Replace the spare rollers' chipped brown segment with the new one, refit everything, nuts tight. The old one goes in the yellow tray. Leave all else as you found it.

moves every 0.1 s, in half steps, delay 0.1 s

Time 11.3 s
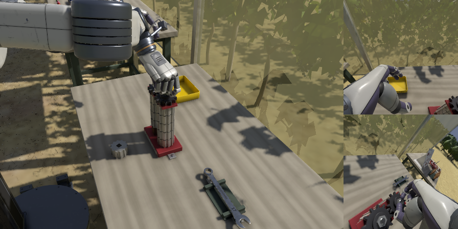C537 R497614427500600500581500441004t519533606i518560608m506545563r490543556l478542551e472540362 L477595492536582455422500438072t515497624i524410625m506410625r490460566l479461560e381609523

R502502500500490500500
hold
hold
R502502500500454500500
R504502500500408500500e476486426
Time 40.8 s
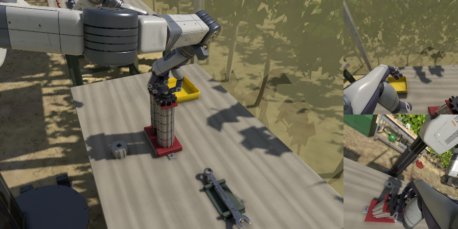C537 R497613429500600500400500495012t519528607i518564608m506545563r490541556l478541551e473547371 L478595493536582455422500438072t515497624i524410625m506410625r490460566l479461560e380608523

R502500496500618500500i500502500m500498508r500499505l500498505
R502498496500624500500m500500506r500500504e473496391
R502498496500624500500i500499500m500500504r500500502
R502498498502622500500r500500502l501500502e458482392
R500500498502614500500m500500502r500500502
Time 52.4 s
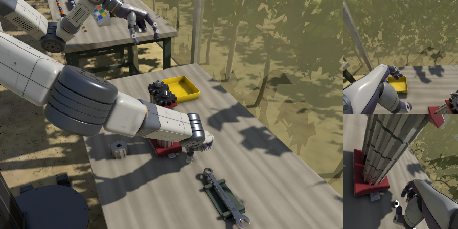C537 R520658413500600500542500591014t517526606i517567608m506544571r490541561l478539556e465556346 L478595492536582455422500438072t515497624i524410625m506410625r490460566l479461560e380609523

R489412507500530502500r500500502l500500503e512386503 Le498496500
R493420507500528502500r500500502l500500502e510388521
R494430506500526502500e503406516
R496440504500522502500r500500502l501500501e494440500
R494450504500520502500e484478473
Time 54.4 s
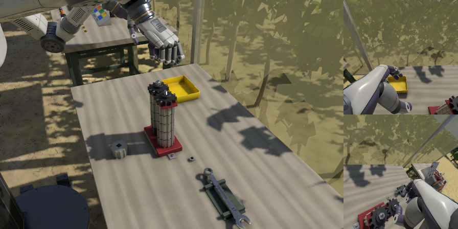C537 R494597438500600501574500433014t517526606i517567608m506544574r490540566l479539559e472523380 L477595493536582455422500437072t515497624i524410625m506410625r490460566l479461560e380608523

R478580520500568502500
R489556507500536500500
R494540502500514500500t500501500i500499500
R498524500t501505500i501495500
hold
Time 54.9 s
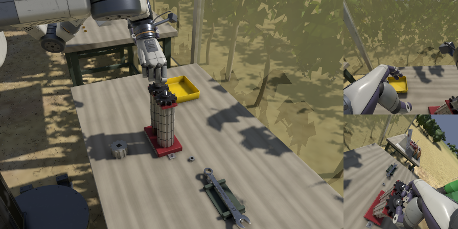C537 R490613442500600500539500408014t517526606i517567608m506544574r490540566l479539559e473533391 L478595492536582455422500438072t515497624i524410625m506410625r490460566l479461560e380608523

Ri501495500
Rt500502500i500495500
Ri500495500
Rt500497499i500499499
Rt500505497i501493496m500500499r500500498l500500499
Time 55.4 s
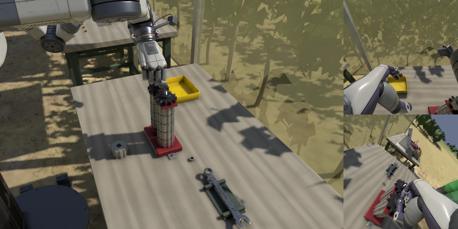C537 R490614442500600500539500408006t518531607i518560609m506544574r490540566l479539559e473533391 L478595492536582455422500438072t515497624i524410625m506410625r490460566l479461560e380608523

Rt501513493i503486491m500500497r500500497l500500497
Rt502518491i504482488
Rm500500497r500500497
Rt502518491i504480488m500500497r500500497l501501498
Rm500500497l501501498
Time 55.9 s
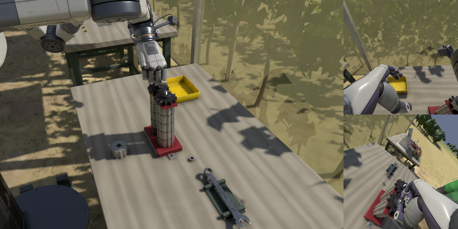C537 R490614442500600500539500408004t518533605i518560608m506544571r491540563l479539557e473533391 L478595492536582455422500438072t515497624i524410625m506410625r490460566l479461560e380608523

R500502500i504480487m500500497r500500497l501501498
Rt502518490m500500497l500500498
Rm500500497r499500497l500500498
hold
Rm500500497r499501498l500501498
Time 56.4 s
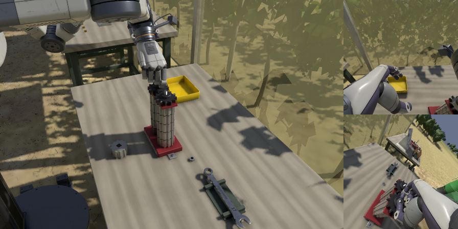C537 R490614442500600500539500408004t518533606i518560609m506544566r490540558l479540553e473533391 L477595492536582455422500438072t515497624i524410625m506410625r490460566l479461560e380608523

R500502500500496500500
R500502500500482500500
R500502500500466500500m500501499r500502499l500501499
R500502500500456500500
R502502500500454500500e499484482
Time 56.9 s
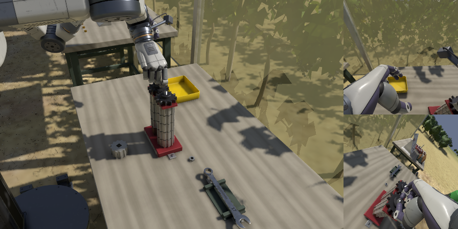C537 R490614441500600500553500415004t520533606i518560609m506544563r490542556l478542551e473533389 L477595492536582455422500438072t515497624i524410625m506410625r490460566l479461560e380608523

R502504500500454500500
R502504500500454500500
R502502500498452500500
R502502500498456500500
R502504500500472500500e497488486
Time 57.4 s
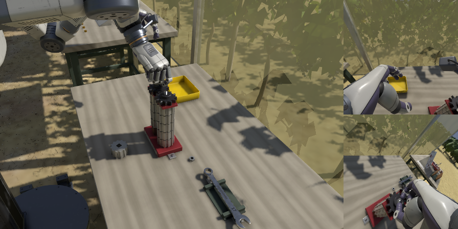C537 R490614441500600500581500442004t520533606i518560609m506545563r490542556l478542551e473529383 L477595492536582455422500438072t515497624i524410625m506410625r490460566l479461560e380608523

hold
hold
hold
R502504502500492500500
R502504502500454500500t499517490r500501499
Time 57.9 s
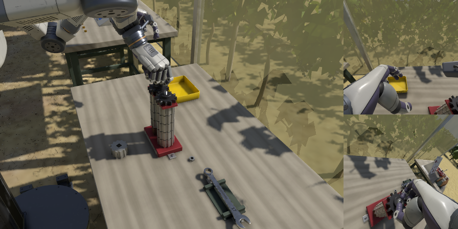C537 R490614441500600500587500450004t520533606i518560609m506545563r490542556l478542551e473527380 L477595492536582455422500438072t515497624i524410625m506410625r490460566l479461560e380609523

R504504500500412500500
R504504500500386500500e488500395
R504504502500378500500e483516388
R504504502500376500500e475526382
R504504502500380500500
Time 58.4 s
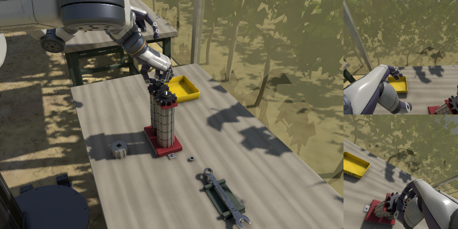C537 R491614441499600500593501537004t518533606i518560609m506545563r490543556l478542551e470528357 L477595492536582455422500438072t515497624i524410625m506410625r490460566l479461560e380609523

R502504502500398498500
R502504502500418498500e486472475
R500504502500428500500
R500504502500436502500
R502504502502446500500
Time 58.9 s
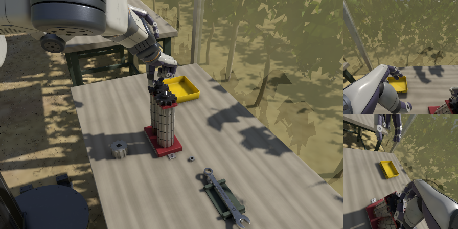C537 R491614442500600499550501587004t518533606i518560609m506545563r490543556l478542551e466524351 L478595492536582455422500438072t515497624i524410625m506410625r490460566l479461560e380609523

R502504502502456500500e502504502
R502504502500460500500
R502504502500460500500e504570472
R502504502500458500500
R502504502500446500500e505590484
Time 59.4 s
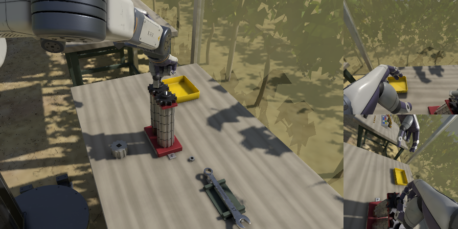C537 R491613442501600500514500599004t518533606i518560609m506545563r490543556l478542551e466527350 L477595492536582455422500438072t515497624i524410625m506410625r490460566l479461560e380609523

R502504504500426500500e508602501 Le498496500
R502504504500410502500e512598525
R502504504500396502500
R500504504500386502500e527538586
R500504504500380502500
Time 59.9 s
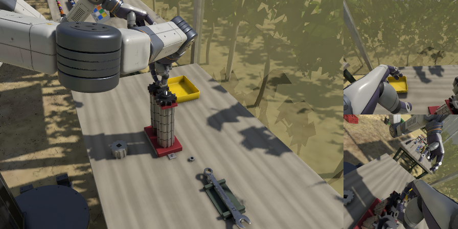C537 R491613442501600500438501578004t518533606i518560609m506545563r490543556l478542551e470548357 L477595492536582455422500437072t515497624i524410625m506410625r490460566l479461560e380608523

R500504504500378502500e525510618
R498504502500376502500e517500618
R498504502500384502500t500513494i503485491e511490611
R500504502498422502500t500504498i501494497
R500504502498464502500t500499500i500501500
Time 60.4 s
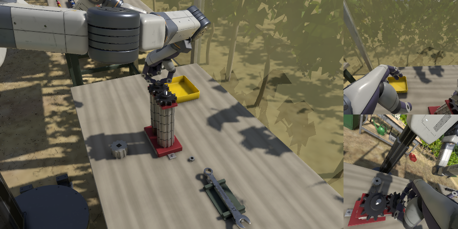C537 R491613442501600501400501500004t519533606i518560609m506545563r490543556l478542551e474548378 L477595492536582455422500438072t515497624i524410625m506410625r490460566l479461560e380608523

Rt499496501i500503500
R500504500500504502500t499494502i500505500
R502502500500548500500t498493500i499507499m500499505r500498504l500498504
R502500500498594500500t499498499i499505499m500498507r500499503l500499503e496500421
R502498496500620500500m500499509r500498507l501498506
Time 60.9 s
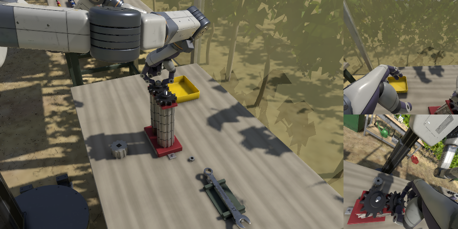C537 R491614443501600500401501512014t518526607i518566608m506544565r490542557l478541553e474548380 L478595493536582455422500438072t515497624i524410625m506410625r490460566l479461560e380609523

R502498496500622500500m500500506r500499504l500500503e483492386
R502498496502624500500i500499500m500501504l500500503
R502498500502622500500m500500502r500500502l500500502e472474397
R502496500502610500500m500500502r500500502
R500498498502596500500r500500502e478450444 Le498500500
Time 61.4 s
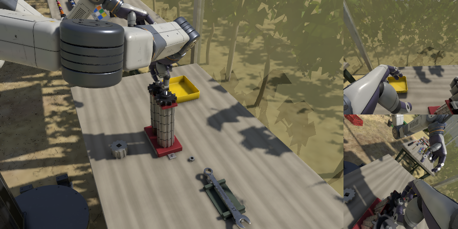C537 R492614442501600499459501591013t517527606i517567608m506543573r490541563l478540558e470546354 L478595492536582455422500438072t515497624i524410625m506410625r490460566l479461560e380609523

R500500498502584500500r500500502l501500501
R500500498502572500500r500500502
R498500500502564500500l500499501
R498498500500560500500l500499501e496470498
R498498500500560500500
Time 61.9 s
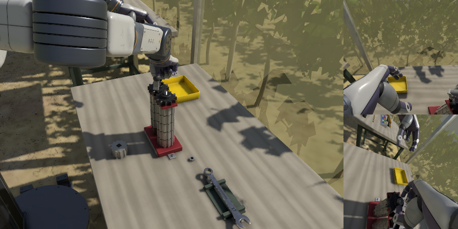C537 R492614442500600500523500597012t517527606i517567608m506543574r490540566l479539559e466534346 L478595493536582455422500438072t515497624i524410625m506410625r490460566l479461560e380609523

R500500498500562500500
R500500498500568500500
R502500500500572500500
R502500500500582500500
R500500500500598500500
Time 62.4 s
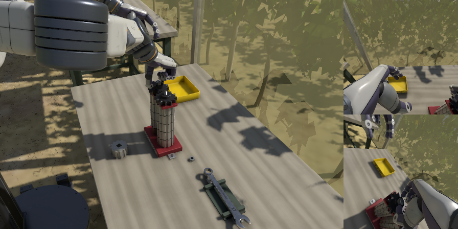C537 R491614441499600499572501570012t517527606i517567608m506543574r490540566l479539560e466536346 L478595492536582455422500438072t515497624i524410625m506410625r490460566l479461560e380609523

R498500500500612498500e528520572
R498500500500620498500
R500500502498622500500e529518609
R498502502498624502500
R496500502498622500500t500505500i501495500e514526603
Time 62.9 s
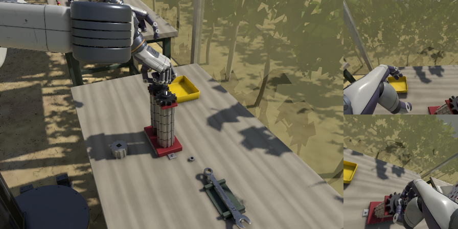C537 R491614441500600501598500480012t517527606i517567608m506543574r490540566l479539560e472541363 L478595493536582455422500438072t515497624i524410625m506410625r490460566l479461560e380609523

R494502500498624502500e508512601 Le500504500
R496500502498602502500i500495500e503488583
R498500502498558502500t500498500i500495500
R500498500498520500500t500496500i500495500
Rt500502498i501495497m500500499r500500499l500500499
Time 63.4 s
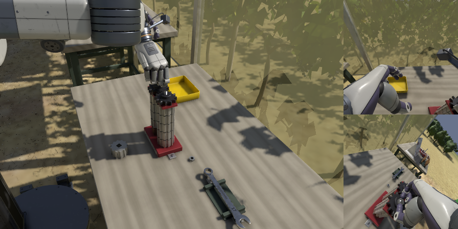C537 R491614442500600500556500417007t517530606i518561608m506543574r490540566l479539560e474543384 L478595493536582455422500438072t515497624i524410625m506410625r490460566l479461560e380608523

Rt501511495i502490493m500500497r500500497l501500497
Rt502518492i503485490
R500500502500496500500t502515493i503487492m500500497r500500497
R502500502500464500500t501513494i502487493m500500497r500500497l501500497
R504502502500428500500t501511495i500488494m500500497e499474456
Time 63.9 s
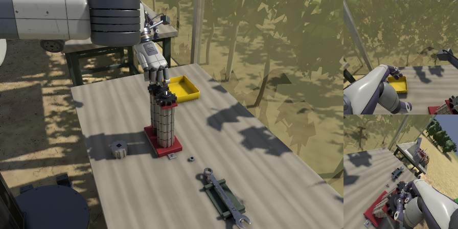C537 R490614441500600500562500421004t517532606i519560607m507543570r490540562l479539556e474542383 L477595492536582455422500438072t515497624i524410625m506410625r490460566l479461560e380608523

R504502500500404500500t501509496i501489495m500500497r500500497 Le502504502
R502502500500398500500t501508496i502490495m500500497r500500497l500500498
R504502500500398502500m500500497l500500498
R504502500500402500500t501506497i501492496
R502502500500432500500t500502499i500497499m500500501r500500501l500500501
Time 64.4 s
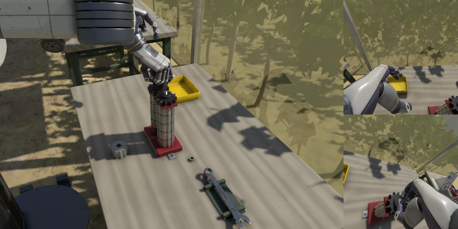C537 R491613441500600500600500493004t517532606i518560608m507543566r491540558l479539553e472536365 L477595492536582455422500438072t515497624i524410625m506410625r490460566l479461560e380608523

R502502500500466500500t500499500i500501500e492492469
Rt500497500i500503500
R502502500500502500500t499495500i499505500
R500502500500536500500t499495501
R498500500500576500500t500498500i500504500m500500501r500500501l501500501e515512567
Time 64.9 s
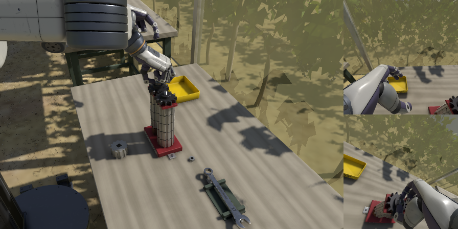C537 R491614441500600500600500506010t517529606i518564608m507543567r491540560l479539554e471535361 L478595493536582455422500438072t515497624i524410625m506410625r490460566l479461560e380609523

R496500502500598500500i500502500m500500504r500500503l500500503
R498500504500602500500t501505500i501495500m500500507r499500506l500500505e509522585
R498502502498602500500 Le502506500
R498500502498598500500
R498498500498568500500t500503500i500500499e500512548
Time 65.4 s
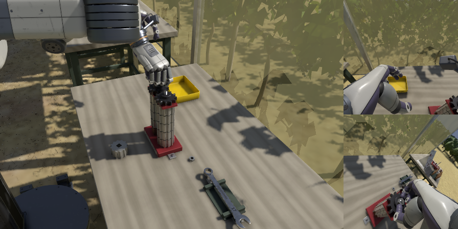C537 R491614442500600500572500431007t518531607i518562608m507543574r490540565l479539559e474540379 L478595493536582455422500438072t515497624i524410625m506410625r490460566l479461560e381609523

Rt500500499i500497498
R500498500500506500500t500502497i501495497m500500497r500501498l500500498
Rt500505497i501492497r500500497l501500497
Rt500505497m500500497
R500500500500478500500t500506498i501492498m500500497r500500497l501501497
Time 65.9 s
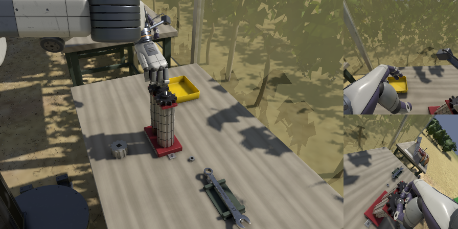C537 R490614441500600500555500417005t518532606i518560607m507543572r490540564l479539557e474542385 L478595492536582455422500438072t515497624i524410625m506410625r490460566l479461560e380608523

R502500500500434500500t501507497m500500497r500500497e499474460
R502500500500398500500i502492497m500500497l500500498 Le502504500
R502500498500382500500m500500497r500501497l500500498
R504500500500378500500
R504502500500378500500i501492496m500500497r500501497l500501498e480484394
